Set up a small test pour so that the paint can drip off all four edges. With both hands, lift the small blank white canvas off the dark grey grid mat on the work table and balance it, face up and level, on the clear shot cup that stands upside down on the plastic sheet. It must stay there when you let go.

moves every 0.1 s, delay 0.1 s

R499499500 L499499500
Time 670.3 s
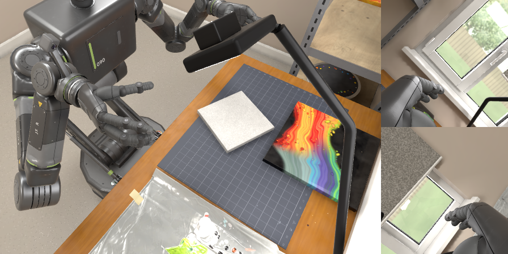C554 R479600335600503508508495400096t515488623i521606624m504606625r487607622l472604602e403664321 L539629443498500400401512502096t515512623i521394624m504394625r487393622l472396602e482699519

Lt507496501i500497499m500499500
Lt537474501i501491496m500491499r500496499
Lt558443487i503475486m500478495r499487495l497496497
Lt551417467i505469479m500461482r497472485l494491493
Lt512411453i505470475m500464479r496469480l490484486
Lt487436463m500480487r496478484l491484485
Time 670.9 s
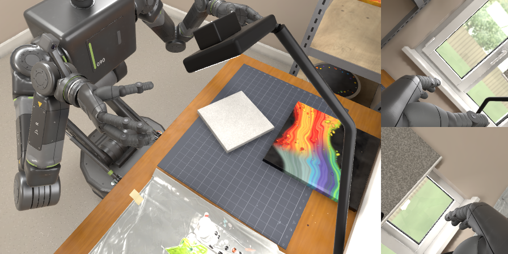C554 R479599335600503508508495400096t515488623i521606624m504606625r487607622l472604602e403664321 L539629443498500400401512502075t573462613i524373613m504371620r486379616l470394601e482699519

Lt480467480i501494493m501491492r497488489l493487486
Lt486487492i500497496m501496496r499495495l497494493
Lt492495498l498496495
Rt507504501i500503499m500501500 Lm500498498l499498497
Rt537527501i501509496m500509499r500504499 Lr500499498
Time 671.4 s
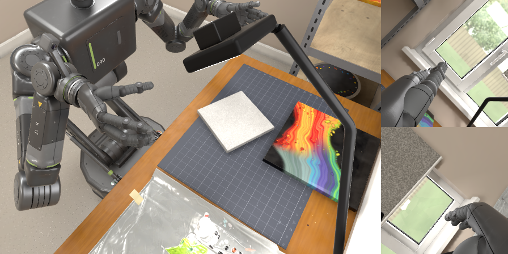C554 R479599335600503508508495400096t515488623i521606624m504606625r487607622l472604602e403664321 L539629443498500400401512502029t558397575i526360601m505347603r482355598l461379588e482699519

Rt558557487i503525486m500522495r499513495l497504497 Ll499498497
Rt551582467i505531479m500539482r497528485l494509493 Lt501500499r500499499
Rt512589453i505530475m500536479r495531480l490516486 Lr500501501
Rt487564462l491516485 Lt499500500
Ri501506493m501510491r498511489l493513486 Lt499500500r500501501
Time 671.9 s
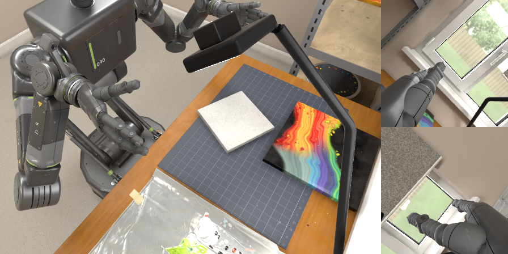C554 R479599335600503508508495400057t580568595i526637605m504644611r485633609l467611598e403664321 L539629443498500400401512502029t557396574i526359601m505346602r482354596l460379588e482699519

Rt486511495i500503496r499505495l497506493
Rt492504499r500503497l498504495
R505506502501500500500l499502497 L503502498500501502500
R514516505503500501500 L507506495501503504500
R524529510506500502500t499501499l499502497 L513512490502505508500
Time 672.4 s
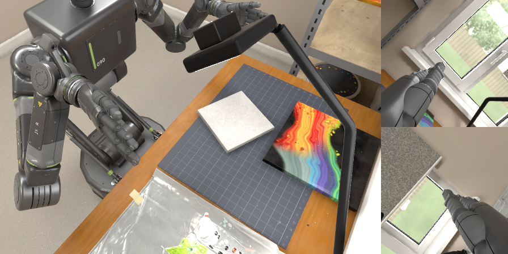C554 R479600335600503508508495400029t556603575i526641601m505654602r482645598l461622587e403665322 L539629443497500400401511503029t556396574i526359601m505346602r482355597l460379587e483699519

R531538515508501503500t500501499 L516517487502507510500
R535543520510501503500e522525521 L519520485502508512500
R535545525510501503500e524525524 L519521484503509513500
R533544529511501503500e524525527 L519520484503509514500
R531542532511500503500t501500500e525524530 L518521485503509515500
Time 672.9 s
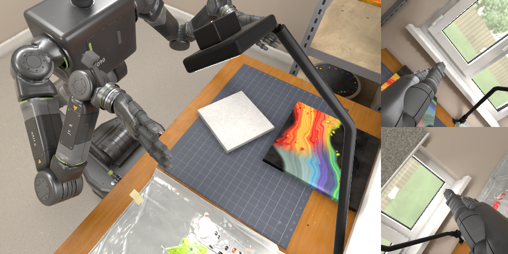C554 R494618343600506507507509401028t556604575i526641601m505654602r482645598l460621588e412675330 L546637437486502401401494514029t556396574i526359601m505346602r482355597l460379587e488696519

R529540535511500503500e525523532 L517520486503509515500
R526540538511501504500e525521534 L516521486503510515500l500498497
R524539542512501504500e525520536 L515520486503510515500
R522536544512501504500t498501500e523518538 L515520486504510516500
R521536545513500504500e520517540 L514520487504510517500
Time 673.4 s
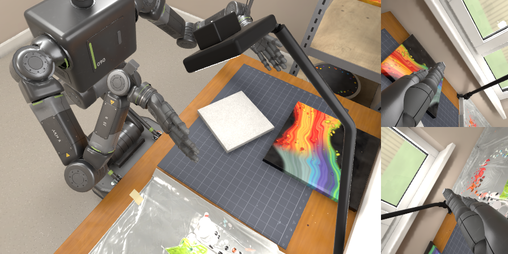C554 R508638360599510507504527404029t557603574i526641601m505654602r482645598l460621587e424686345 L554648430469500405409469529029t556396574i526359600m505346602r482355597l460379587e497692517

R519534546513500504500e518516541 L513519488504511517500
R517533546513500504500t501500500e516515541 L511519489504511517500
R515531545513501504500e514512541 L510518489504512517500
R514529542513501504500e510510538 L509518490504511517500
R513529540514501504500t499500500e510504528 L508517491504511517500
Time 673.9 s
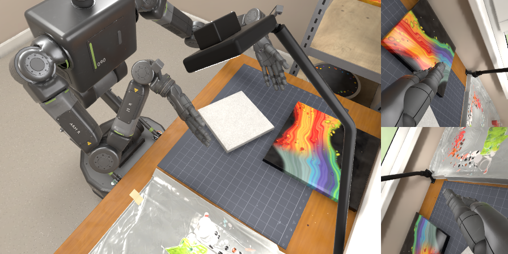C554 R518655382598515509501547412029t557603574i526641601m505654602r482645598l460621587e432694365 L560657424453495412429444542029t556396574i526359600m505346602r482355597l461379587e507687512

R511525534513500504500t498501500e510498513 L506515493503510516500
R509521527511500503500e510494503 L504512495503509514500
R507515518509500503500t499500500e508494500 L503509496503508511500
R504511512506500502500e506496499 L501505498502506508500
R502506507504500501500e504497499 L500502499
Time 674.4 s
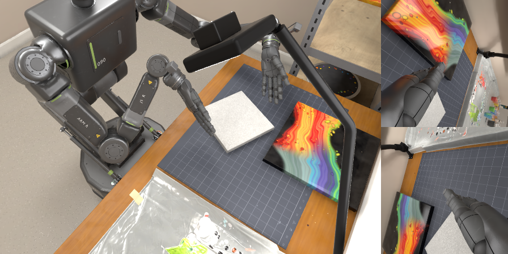C554 R523667397598518511497563423028t556604574i526641601m505654602r482645598l460621587e436693372 L563664421441486420453426548029t556396574i526359600m505346602r482355597l461379587e513682505

L499500499500501502500
hold
Rt500501500l500502497
R499499499
hold
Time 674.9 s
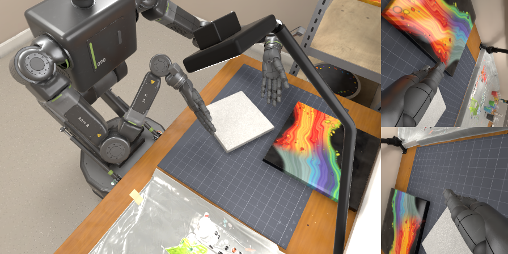C554 R524668399598519512496566425029t556603574i526641600m505654602r482645598l460621587e437693372 L564665421439483422458424549029t556396574i526359600m505346602r482355597l460379587e515682504

hold
R498498499 L498498500
hold
hold
hold
R501505502e501498496 L495505498
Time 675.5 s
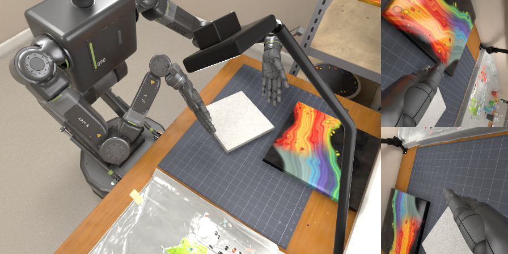C554 R524668399597519512496566425028t556604574i526641600m505654602r482645598l461621587e437693371 L563665421440483422457424549029t556396574i526359600m505346602r482355597l460378587e515682504

R504512503 L492512496501500499500
R505519504500500501500 L490519495
R504521503e490509507 L492520496
R502519502e488510509 L494518497
R501515502e490509508 L496514498
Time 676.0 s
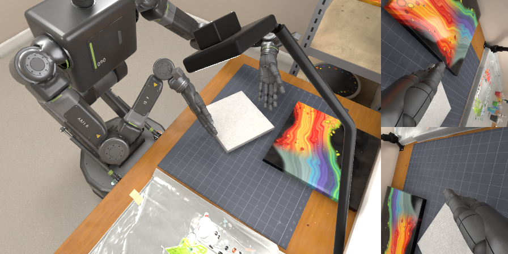C554 R526674400597520512496566425028t556604574i526641600m505654602r482645598l461621587e436694371 L561671420439485422457424549029t556396574i526359600m505346602r482355597l460378587e512685504

R502509502e496504503 L495509498
R504505503e503498498 L493505497
R508501505e510492495 L490501494
R511499506e512492499 L487499493
R512499507l499501498 L485499492l499499499
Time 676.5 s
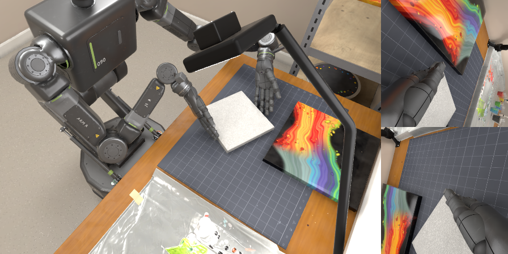C554 R528679401597520512496566425028t556604574i526641600m505654602r482645598l461622587e435695372 L559676419440485422457424548029t556396574i526359600m505346602r482355597l461378586e509687504

R512498508500499499500r499499500l499500499 L485499492l499504503
R509498507m499499501l498499501 L488499493r498502502l497502501
R506496505r499497504l498499501 L491498494
R504491504r499498503l497498502 L492493495r497504505l496503502
R503485503m499497503l497497503e507494497 L493487496r497505506l496503503
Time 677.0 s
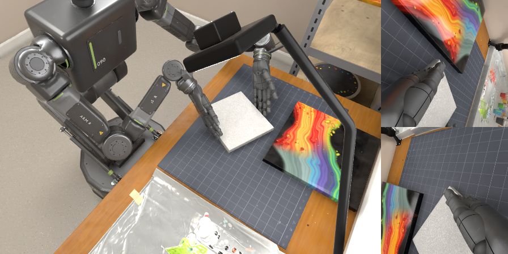C554 R532680403597523511493564424029t556604574i526641600m504656599r483648593l461626582e438693374 L555676417440488421454425547029t556396574i526359600m505346601r484352593l463374581e508688505

R502476502m500496504r499496505l498496503e512488494 L494478496r497505506l495504504
R501470500r500495506l499496503e515485491 L493471495m500501501r497506507l496505505
R500469498m501497504r500494506l499497502e514484491 L493469493r497507508l496505506
R500472497m501497504r500495506l499498500e512485491 L492472491m500501501r498508508
R500481498m501497504r500495506l499498500e507490494 L493481492r499508509l498505506
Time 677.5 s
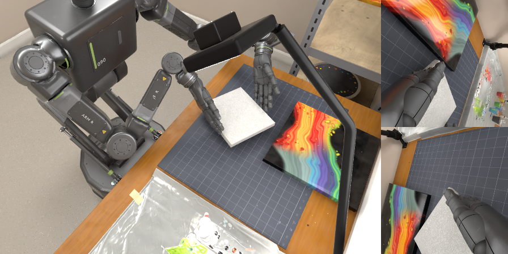C554 R532671402597523511494564424028t556604574i526641600m504654601r482646596l459624584e444687371 L555667416440488421454424547029t556396574i526359600m504346601r482352594l459375581e510686505

R501490500l499499499
Rr501494506l499499499 Ll499505505
Rr501495506l500498501 Lr500507508l500505506
R501497502r500494507
Rr500493507l500498503 Lr501507507l501505506
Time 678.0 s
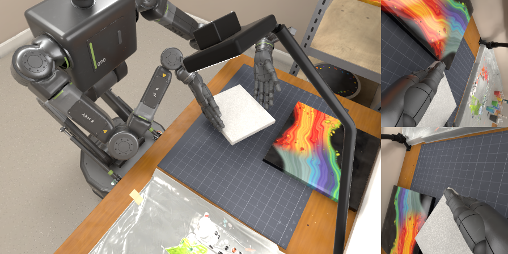C554 R531666401597522511494564424028t556604574i526641600m504654601r483647595l459624581e446685370 L554663415440487421455424547029t556396574i526359600m504347602r481355597l458377585e512684504

Rm500496504r500493508l500498503 Ll500504504
Rr500493507l500498504 Ll500503503
R500495499r499493508 L494495495
R499490494e500496490 L492490490498500503500l500502502
R496487484502497497500r499493507l501498503e495498485 L489487481498499503500
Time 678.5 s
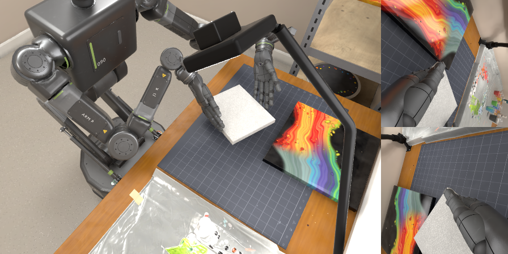C554 R531666401597522511494565424028t556604574i526641600m505653602r483645597l459624583e446685369 L554663414440487421455424547029t556396574i526359600m504347602r483357599l460379587e512684504

R492487472502495497500l501498503e486505483 L485487470498498502500l500501502
R488490460501494498500l501497504 L480490459498497502500r499504504l500501502
R485492451501494498500 L477492451498496502500l500501501
R484493445501493498500l501497504e464503461 L475494446498495502500
R484495443502493497500e460506466 L474495444499495502500r498504504
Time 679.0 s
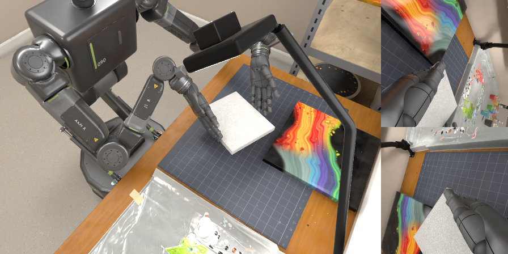C554 R527662386596522516498565424027t556604574i526641600m505652603r483644598l459622585e439686359 L549659401444487418452424545029t556396574i526359600m504347602r483357599l460378586e512686497

R483496443501493497500m499499501e458508473 L474496444499495502500
R483497445501493498500l501498503 L474497445498495503500
R483496444501493498500r498495505 L474497445498495503500r498503504
R484497444501493498500m500500501l502498502 L474498444498495502500r498502503l499500499
R484498444501493498500l502497503e457492472 L474497444498495502500i500499499l499500499
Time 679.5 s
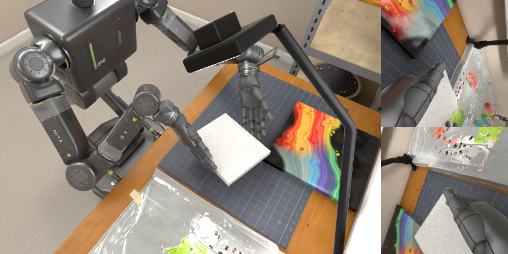C554 R520661362594522525505565424027t556604574i526641600m504652604r483644598l460623586e420687345 L541658378451487414449424540029t556396574i526358600m504347602r483357599l461379587e511688482

R484498444501493498500m500501500r499496505e457489474 L474498444498494502500l499500498e491499461
R484498445501494498500l501499502e460488477 L474498445498494502500r498502502l499500498e500491468
R484499445501494498500m500501498r499496504 L474499445498494502500i500499498l498500498e507484472
R484500445501494498500m500502498r499496504l501498502 L475500445498494502500l498500497e510480472
R484500445502493498500m500501498l501496504 L476500446498495502500r498502502l498499496e503482466
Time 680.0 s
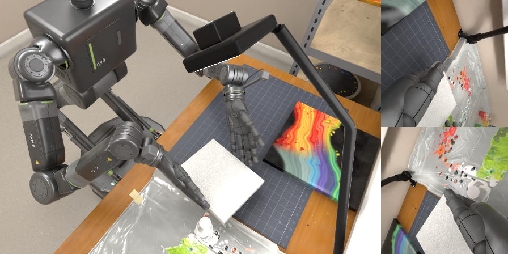C554 R511661332591522534513565425028t556604574i526641600m504653603r482645598l460623585e401682333 L529659350461487409445424535029t556396574i526358599m504347602r482355598l461378587e510686467

R485502448502494498500l501498501 L477502449498495502500i500500499r499502502l499499497e492489461
R487504454501494498500m500503497 L478504454498496502500l499498496e483495461
R490506465r499498502l500501498 L482506464499496501500i500499499l500501500e482499467
R493508477501497498500m500503497 L487507475i501496495r499505506
R497509488501498499500r499498501l500501498 L492508485r499506507l500502503
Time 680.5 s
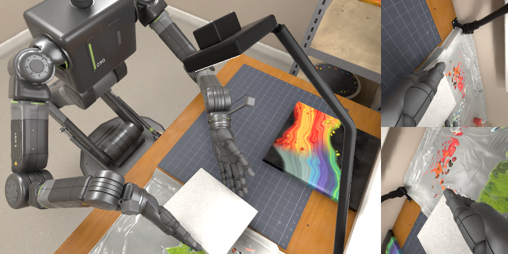C554 R504664308588521543520565427029t556604574i526641600m504654602r482643599l461621588e390676327 L521661328468486406442424531028t556396574i526361602m504347602r482352594l459375580e507680452

R499507495r499499501l500501498 L495507492498499502500r499506507
R500504500m500501499l500500497 L496504497l500501503
Rr499498502 Lr499506507l500502503
Rr500498502l500500498 Lr499506506
Rl500499499 Lr499506506l500502502
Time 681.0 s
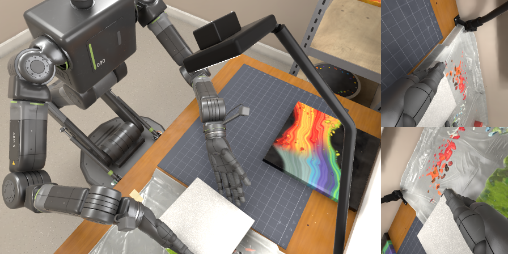C554 R502667304587521544521566427029t556604574i526641600m504655601r482645597l460623584e389676327 L519665324470486406442424529028t556396574i526360601m504347602r482354596l460376583e504682448

Ll500501502
Rl500499501 Lr499505505l500501502
Rr500496505 Ll500500501
R502501504l500499502 L498499499499501501500r499505505l500502502
R503504504502499500500 L499502498500501502500l500501502
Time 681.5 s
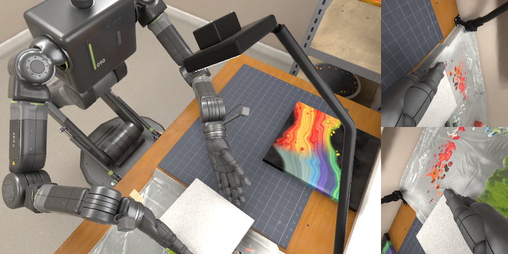C554 R502667304588521544521566427029t556604574i526641600m504655600r482646595l460624582e389676327 L519665324471486405442424529028t556396574i526360601m504347602r482356598l460377585e504682448

R503506503r500495506l500498503 L499504498r499505505
R503505503 L499504498
R502503503502499499500r501494506l500498504 L498502499l501501501
R501501504 L498499500
R498499501r500494506 L500498503499501502500
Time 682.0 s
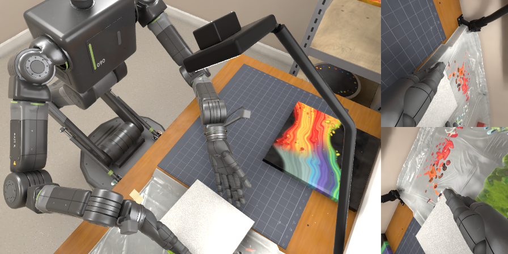C554 R503670303587521544520566428029t556604574i526641600m504655600r482646596l460624583e389677328 L520667323470487405442423528028t556396574i526360601m504347602r483356598l460377586e504682448

R496499498l500497503 L503498507r498505505
R492499493r500495506l500498503 L508498511r498504504
R489498489r500496505l500498502 L511498515r498502503
R485496486r500500501l500501499 L514496519499500500500r500499499l500500499e510500516
R482493485r500504496 L513493523r501496496e511500519
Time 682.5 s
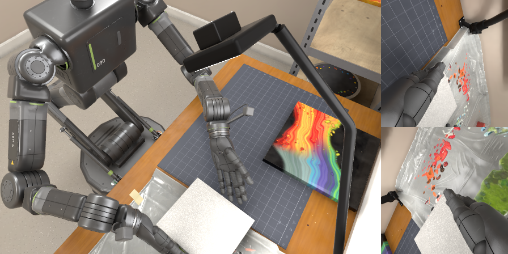C554 R501670301587520545521567429029t556604574i526641600m504655600r483641602l460622587e387676328 L522667326470487406444423529028t556396574i526360601m504347602r481360602l460378586e506682451

R476486488499500500500r500504495l500502498 L512485530e513500524
R471477492r500503496 L509478537499500500500r501497497e513501527
R467471500499500499500 L504472542498500499500e513501530
R467469508499500499500 L497469544r500499499
R468469516 L491469543
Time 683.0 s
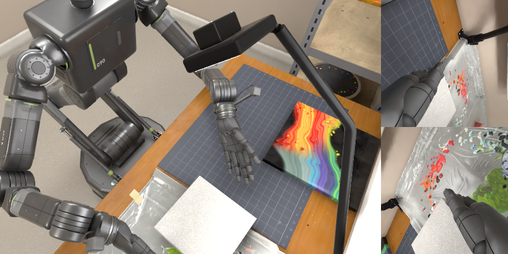C554 R489663295587520545521567429029t556604574i526641600m504655600r482644598l460623585e378672326 L527660341470486406443423530028t556396574i526360601m504347602r482356598l460378585e512683463

R469470520 L487471542
R474476521 L487476535
R481482518 L488482527
R489489512 L492489516
R495494506
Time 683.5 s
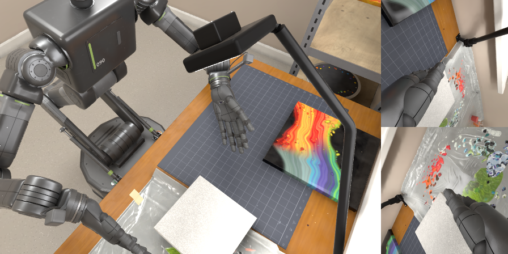C554 R475651303588520544521566428029t556604574i526642600m504655600r482645598l460623585e365667326 L522648359470485406443424530028t556396574i526360601m504347602r482355598l460378585e515683474

hold
L500499501
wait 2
L500498502
R500498503 L500498503
R501498503 L501498503
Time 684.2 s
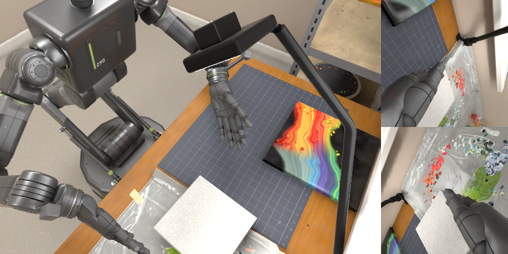C554 R474650305587520545522566428029t556604574i526642600m504655600r482645598l460623585e364666326 L521647360470485406443424530028t556396574i526359601m504347602r482355598l460378585e515683475

hold
L500499502
Li500497496
hold
hold
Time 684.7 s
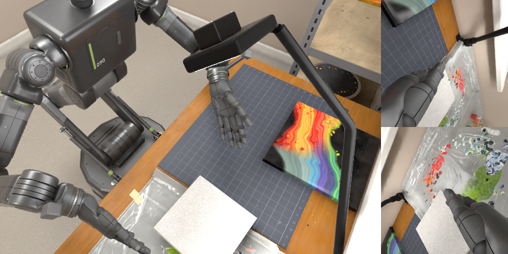C554 R475650305587520545522566428029t556604574i526642600m504655600r482645598l460623585e365666326 L522647361470485406443424530028t556396574i526359601m504347602r482355598l460378585e515683475

hold
hold
hold
hold
hold
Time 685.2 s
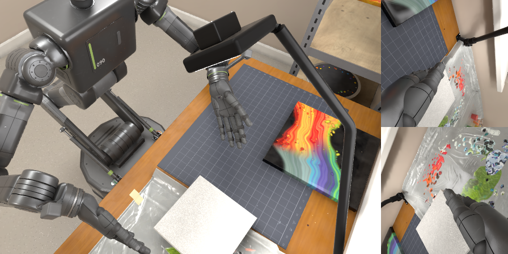C554 R475650305587520545522566428029t556604574i526642600m504655600r482645598l460623585e365666326 L522647361470485406443424530029t556396574i526359601m504347602r482355598l460378585e515683475

done
